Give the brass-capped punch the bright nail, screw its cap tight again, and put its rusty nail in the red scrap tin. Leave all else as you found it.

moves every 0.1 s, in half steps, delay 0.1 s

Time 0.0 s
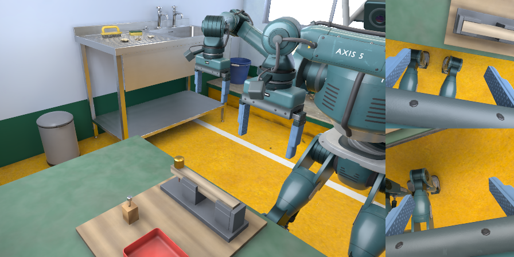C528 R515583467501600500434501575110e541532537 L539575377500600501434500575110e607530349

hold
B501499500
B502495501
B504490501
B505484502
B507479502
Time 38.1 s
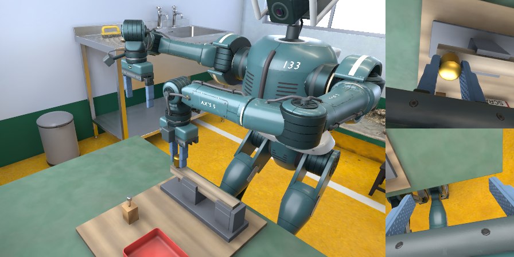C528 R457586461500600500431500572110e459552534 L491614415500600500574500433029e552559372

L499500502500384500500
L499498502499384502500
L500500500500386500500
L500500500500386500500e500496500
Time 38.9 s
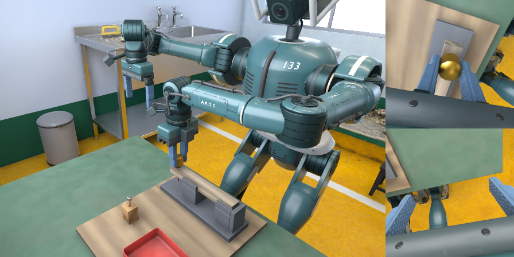C528 R457586461500600500431500572110e459552534 L491614416500600501560499580029e552558372

L498500499500384500500
L500500497500384500500
L500500497499386502500
L500500497499386502500e500492500
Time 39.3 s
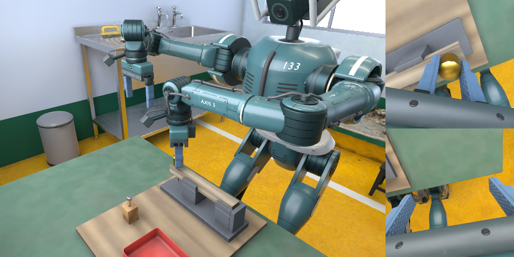C528 R457586461500600500431500572110e459553534 L491614416500600501481499598029e552557372

L500500497500384500500
L500500497500384500500
L500500497499386502500
L500500497499384502500e500494500
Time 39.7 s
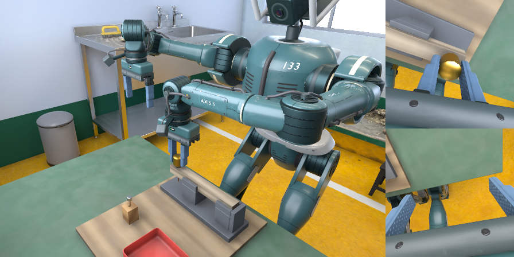C528 R457586461500600500431500572110e459552534 L491614416500600500415500552029e552557372

L500500497500384500500
L500500497500386500500
L500496497500394500500e499490502
L501480498500432500500
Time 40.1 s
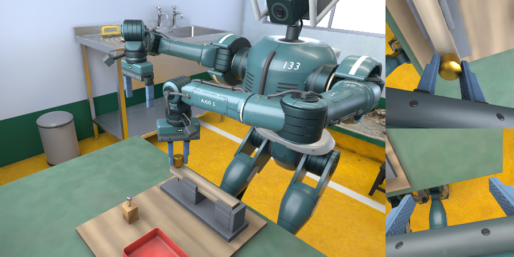C528 R457586461500600500431500572110e459552534 L491614416500600500404500472029e552556372

L501462498500474500500
L500452500
L500454500
L500470503500500500500
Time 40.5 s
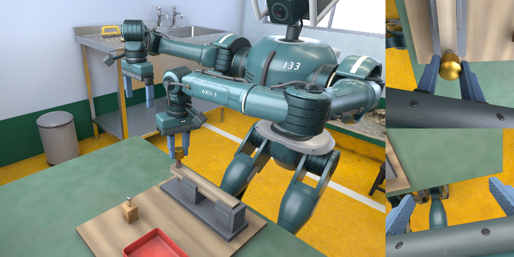C528 R457586461500600500431500572110e459552534 L491606415500600500412500453029e553552372

hold
L500498500
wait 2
R514508481500500500491 L515490484
R531516458500500500475 L533482465
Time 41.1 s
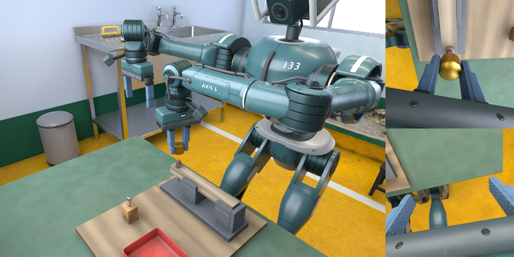C528 R457586461500600500431500572110e459552534 L491604415500600500412500453029e553550373

R549524434 L555480443
R557530420500500500473 L568486429e577490437
R563532412 L577492420
R564532411500500500474e488496406 L578496418
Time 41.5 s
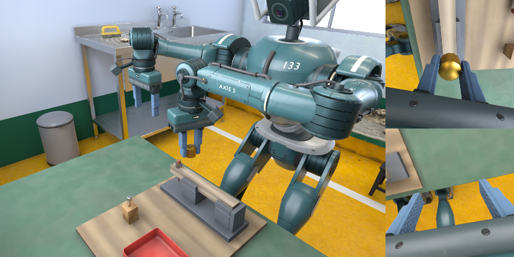C528 R466591449500600500431500572079e455552522 L501600405499600500412500453029e564549363

R566532412e494494404 L577496420
R564534411497500500476 L578496418
R563534412 L578498418
R561532418498500499486 L578500418
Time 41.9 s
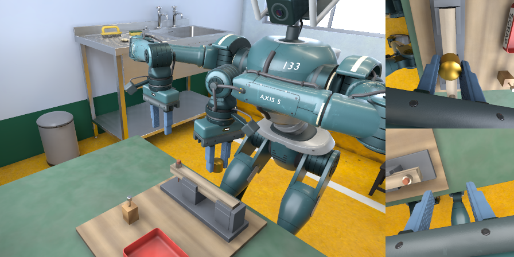C528 R480598431500600500431499572044e454552501 L518599388500600500412500453029e584550352

R550524433 L577498420
R535516453 L577496420e600504487
R518508476 L576496422e596502494
R506504492 L572496424
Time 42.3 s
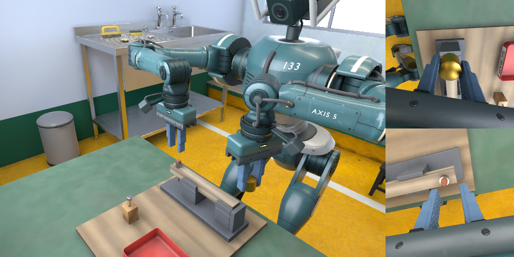C528 R490603417500600500431500572030e457554484 L534599371500600500412500453029e605552347

L558498439
L542500457
L521500478
hold
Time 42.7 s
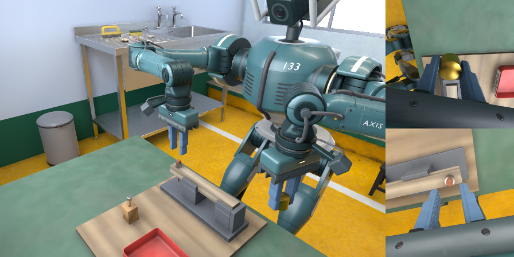C528 R491603415500600500431500572030e457554483 L547599358500600500412500453029e621553347

hold
hold
R500522500500500500496
R502544501500500500494
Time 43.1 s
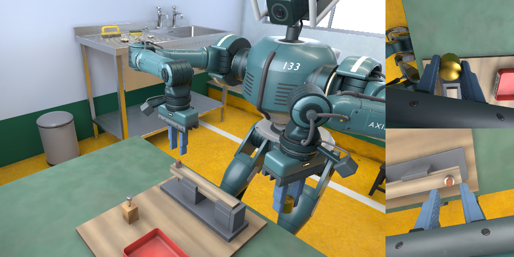C528 R491603416500600500431500572030e457554483 L548599357500600500412500453029e621553347

R502548501
R501536498
R501520498
hold
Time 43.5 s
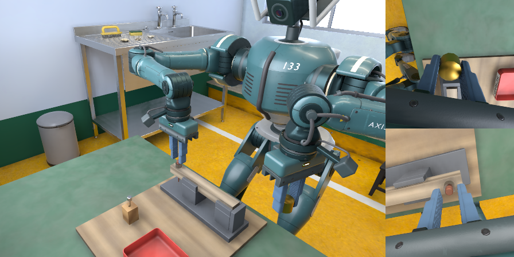C528 R491612416500600500431500572024e457558483 L548599357500600500412500453029e621553347

hold
R500500500500500500476
hold
hold
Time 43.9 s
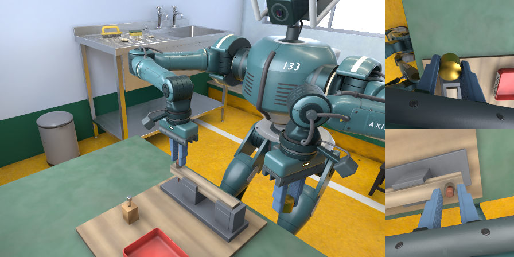C528 R492613415500600500431500572019e457559483 L548599357500600500412500453029e621553347

hold
hold
hold
R502480501
R502458501
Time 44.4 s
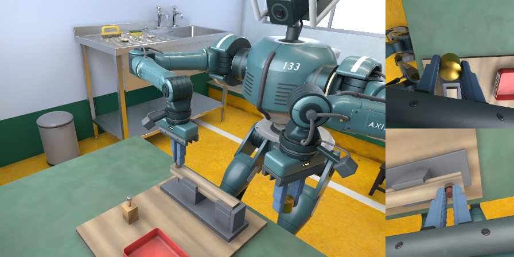C528 R492613415500600500431500572011e457559483 L548599357500600500412500453029e621553347

R500434500
R498418499e505454496
R499408484496500505500
R496414465490500510500
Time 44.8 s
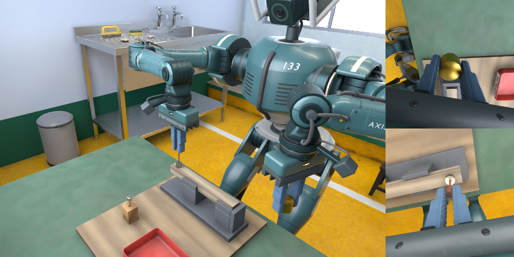C528 R492600415500600500431500572011e457552483 L548599357500600500412500453029e621553347

R496452432485500516500 L501500498
R494492404483500520500
R494516388482500521500
R493522385480500520500
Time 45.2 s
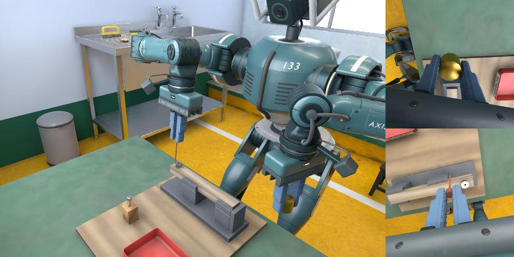C528 R491589402490599491431500572011e462545474 L548599357500600500412500453029e621553347

R493524385478500519500
R495524386480500520500
R494528388479500522500
R491534391479500522500
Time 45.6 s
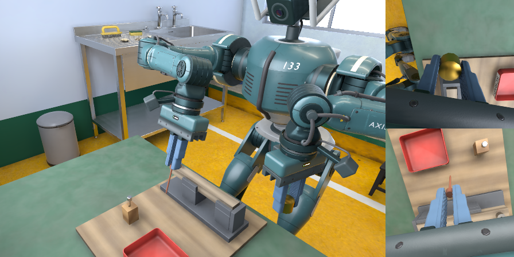C528 R490594379476595478431500572011e471547459 L548599357500600500412500453029e621553347

R483554405479500522500
R479568424480500520500
R479566452484500515500
R485550474487500510500
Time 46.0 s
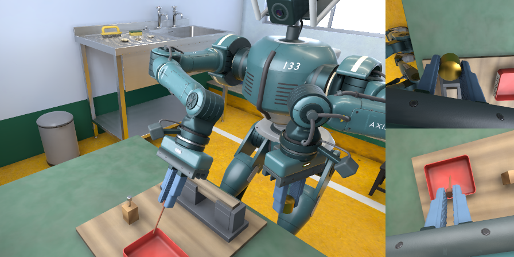C528 R487604359463586465431499572011e480552448 L548599357500600500412500453029e621553347

R493530490
R497512498498498503500
hold
R500502500500500500500
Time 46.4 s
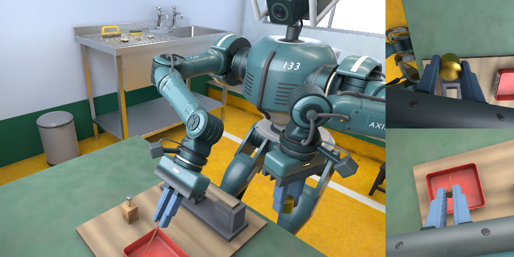C528 R485610355459582460431500572011e481556447 L548599357500600500412500453029e621553347

R500502500
R496514495
R490530490
R490546490
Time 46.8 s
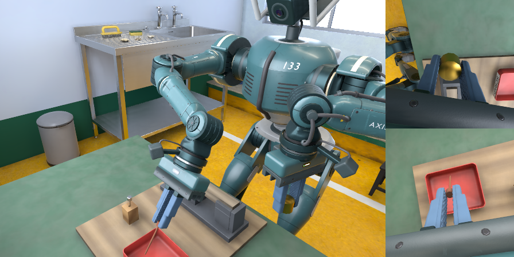C528 R484611355459582460431500572011e481557447 L548599357500600500412500453029e621553347

R494548495
R498540499
R500524500500500500518
R500512500
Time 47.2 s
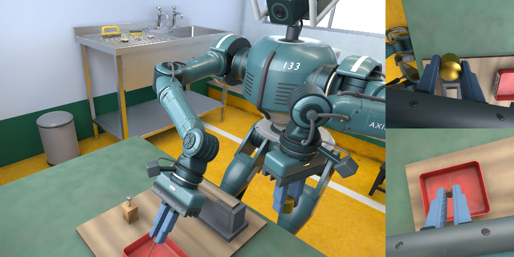C528 R483621354459582460431500572011e482562446 L548599357500600500412500453029e621553347

hold
hold
hold
hold
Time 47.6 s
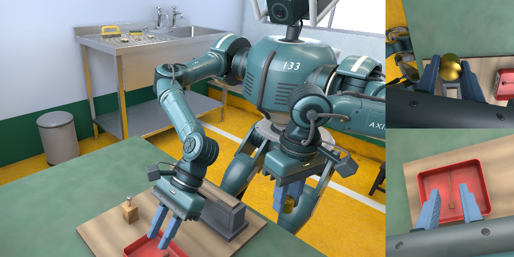C528 R483622354459582460431500572029e483563446 L548599357500600500412500453029e621553347

R492478511506500492500
R483458527515500484500
R471444543522500477500
R463448557526500472500
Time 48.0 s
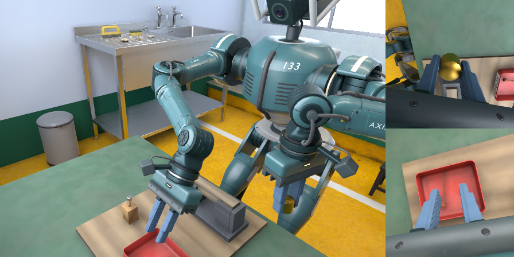C528 R481618356463586464431500572029e480560448 L548599357500600500412500453029e621553347

R453458570527500470500
R447476578527500470500
R445492581529500471500
R445502581529498471500
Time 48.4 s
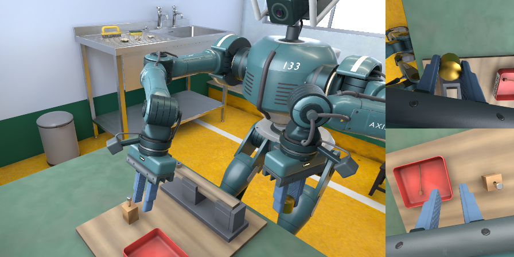C528 R472609370481597482431500572029e473556455 L548599357500600500412500453029e621553347

R455506567522498477500
R466504549516500482500
R483502527510502490500
R494502511
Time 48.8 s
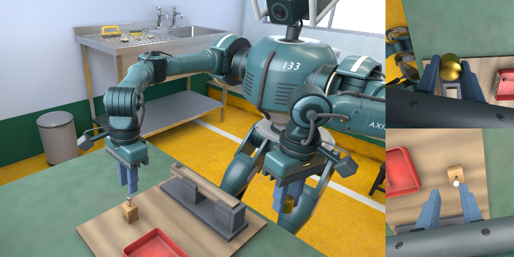C528 R462610384499600498431501572029e469557460 L548599357500600500412500453029e621553347

hold
hold
hold
R500514500500500503500
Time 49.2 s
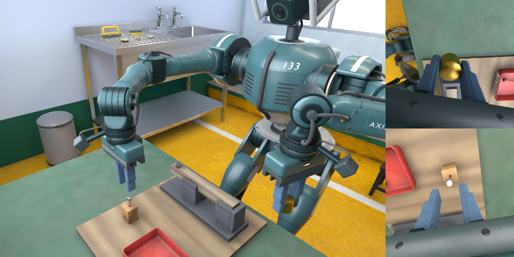C528 R461610385500600500431500572029e469557460 L548599357500600500412500453029e621553347

R502528501502500504497
R503542502501500506500
R504544501499500504497
R502536501500500503500
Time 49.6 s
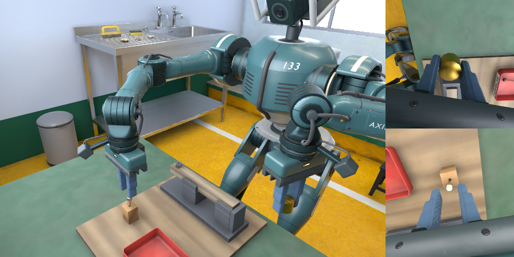C528 R462616385497600500431498572024e469559460 L548599357500600500412500453029e621553347

R502524501
R500512500
hold
hold
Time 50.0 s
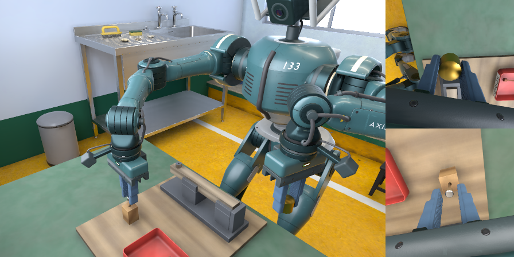C528 R462621385496600501431497572024e469562460 L548599357500600500412500453029e621553347

R500500500500500500476
hold
hold
hold
hold
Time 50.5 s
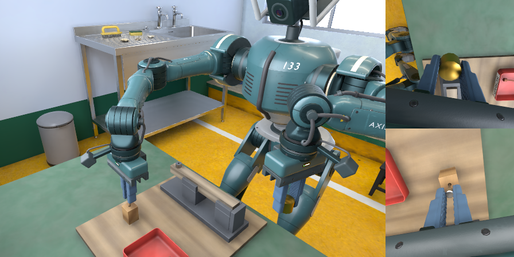C528 R462621385496600501431497572011e469562460 L548599357500600500412500453029e621553347

hold
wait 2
R500478500
R500454500
R500424500
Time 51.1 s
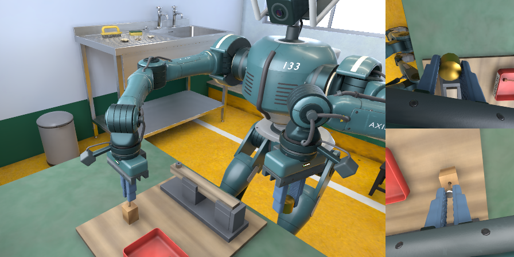C528 R462618385496600501431497572011e469561460 L548599357500600500412500453029e621553347

R503406502
R512394511498498499500
R525400526500498497500
R549430549
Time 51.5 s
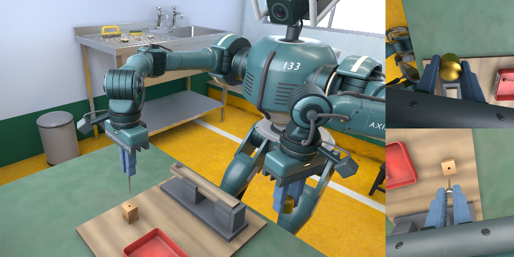C528 R464599387497600500431498572011e468552461 L548599357500600500412500453029e621553347

R567462567500500497500
R579486578
R579496581501500496500
R580502580
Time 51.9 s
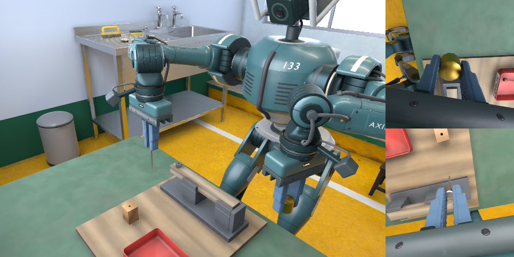C528 R478591401498600499430499572011e462548473 L548599357500600500412500453029e621553347

R574506575
R555514553502502497500
R532520531
R515518514
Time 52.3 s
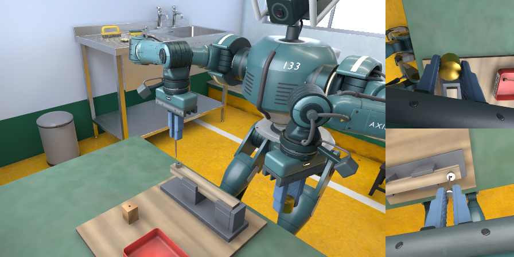C528 R491593414499600500431500572011e458549482 L548599357500600500412500453029e621553347

hold
hold
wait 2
R500504500
R499508502
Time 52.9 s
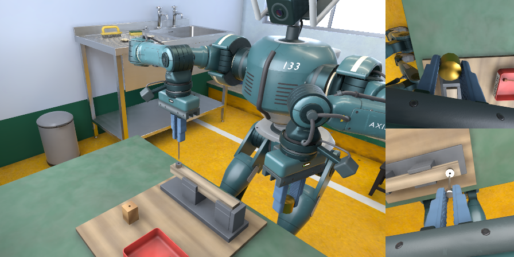C528 R492594415500600500431500572011e458550482 L548599357500600500412500453029e621553347

R499512502502500501500
R499514502
R500514500
R500514500
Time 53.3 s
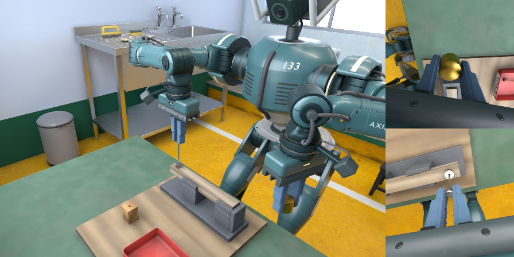C528 R492596416499600501431499572011e458551482 L548599357500600500412500453029e621553347

hold
R500504500
R500500500
hold
hold
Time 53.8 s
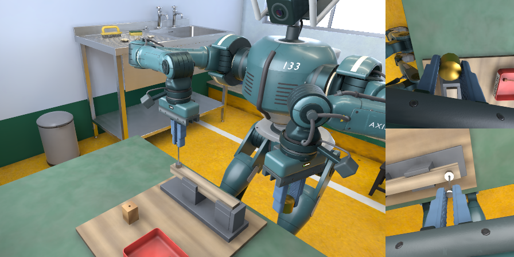C528 R492598416500600501431499572011e458552482 L548599357500600500412500453029e621553347

R500514500e499496504
R500528500e499506502
R500536500
R500540500
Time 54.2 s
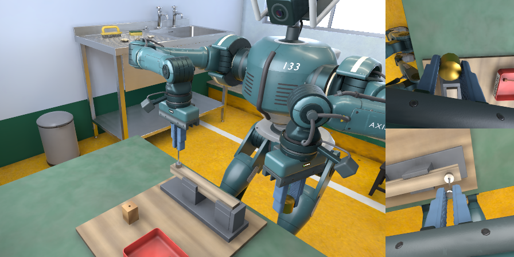C528 R492602416499600501431499572011e458552482 L548599357500600500412500453029e621553347

R500542500
R500540500
R500532500
R500522500499500502515
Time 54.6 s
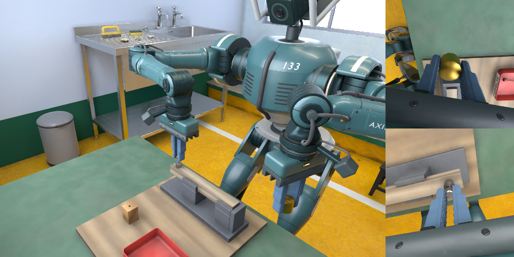C528 R492611416500600501431499572011e457556482 L548599357500600500412500453029e621553347

R500512500
hold
hold
hold
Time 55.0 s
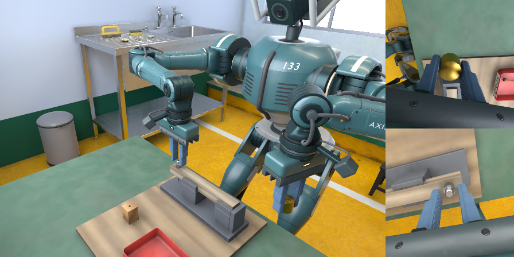C528 R492613416499600500431499572026e457558483 L548599357500600500412500453029e621553347

hold
R499476502 L484500518
R498452506 L464500538
R486438529 L442500561
R471440556 L431500573
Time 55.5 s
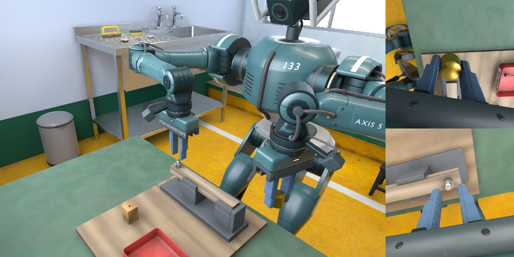C528 R491606417499600500431499572026e457556483 L543599362500600500412500453029e617553347

R460454577 L423500580e404486506
R456470589 L422500582e400484513
R454478595 L422500582e400484520
R454480598 L424500583
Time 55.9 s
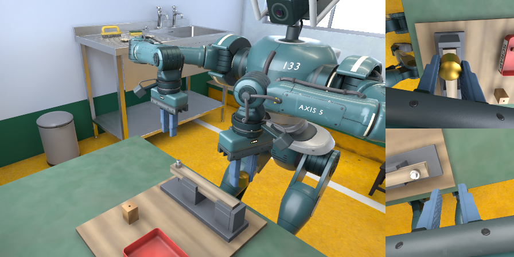C528 R483598433499600500431499572026e454552499 L527599379500600500412500453029e597550348

R454480595 L423500580
R454480595 L422502582
R454480595501498498500e524502608 L422502582
R456480592 L425502581
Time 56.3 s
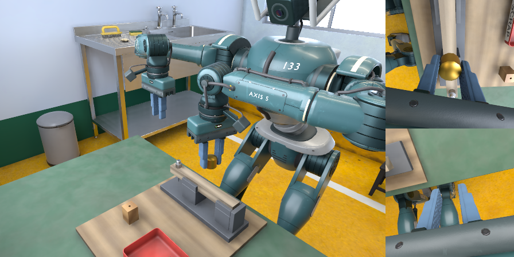C528 R473593453499600500431500572026e455553523 L510600396501600500412501453029e576549355

R465484574 L426506580
R476490549 L428512576
R488496523 L441518559
R497498508 L461518539499500502500
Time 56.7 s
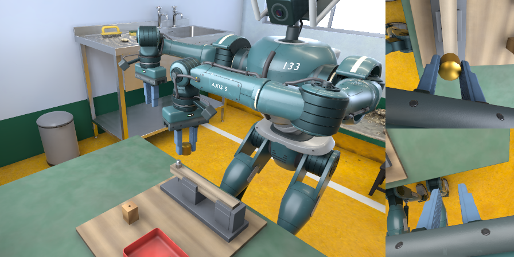C528 R466590467500600500430500572026e461554540 L495601412501600500412501453029e558549368

L481512518e484498518
hold
R500500500
hold
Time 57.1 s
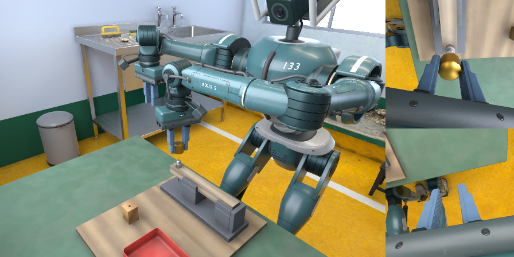C528 R466590467500600500430500572026e461554540 L491603416500600500412500453029e553550373

hold
L500514500
L498530499
L498540499
L498538499
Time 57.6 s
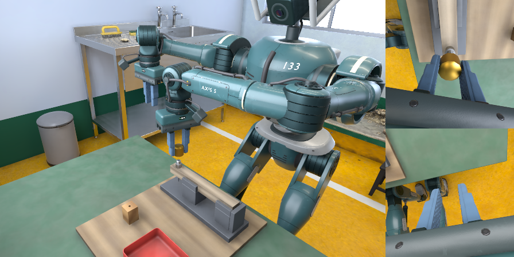C528 R466590467500600500430500572026e461554540 L491607416500600500412500453029e552551373

L500530500
L500520500500502500500
L500508500500516500500
L500502500500530500500
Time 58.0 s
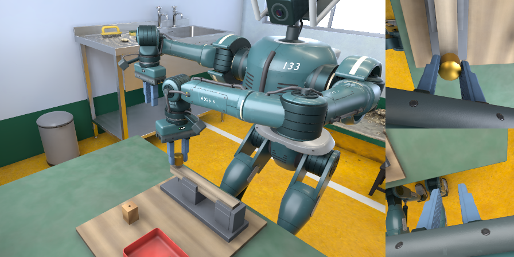C528 R466590467500600500430500572026e461554540 L491613416500600500411500453029e552555373

L500502500500536500500
L502502501500538500500
L500502500500538500500
L500504500500538500500
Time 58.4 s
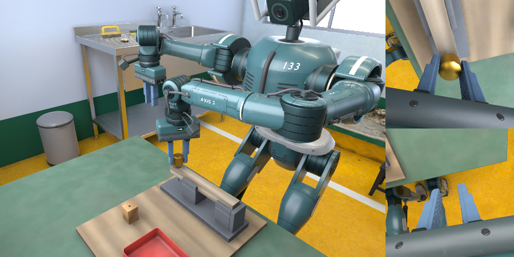C528 R466590467500600500430500572026e461554540 L491613416500600500403500476029e552556373

L498500499500538500500e500498500
L500500497500544500500
L500500497500568500500
L500500497499594502500e501500498
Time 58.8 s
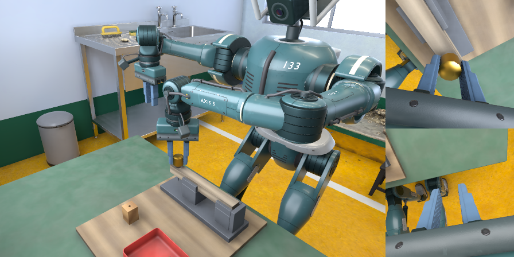C528 R466590467500600500430500572026e461554540 L491614416500600500400500506029e552556373

L500500497499608502500
L498500499500612500500
L498500499500610500500e500502500
L498500499500612500500
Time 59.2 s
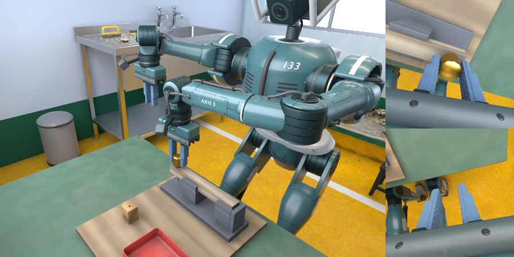C528 R466590467500600500430500572026e461554540 L491614416500600500430500571029e552557372

L498498499499612502500
L498498499499612502500e500498500
L497498500500612500500
L497498500498612499500
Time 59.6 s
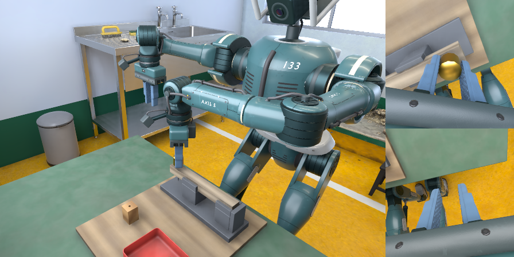C528 R466590467500600500430500572026e461554540 L491614416500600501503499600029e553557372

L499498502499614502500
L500498500499612502500e500496500
L500498500498612499500
L500498500498614499500
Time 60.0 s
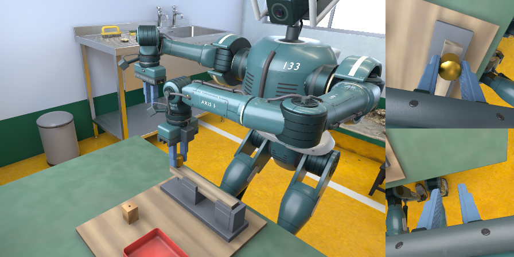C528 R466590467500600500430500572026e461554540 L491614416500600500575500567029e552558372

L500498500498612499500
L500500500500612500500e500496500
L500500500500612500500
L500498500498614499500
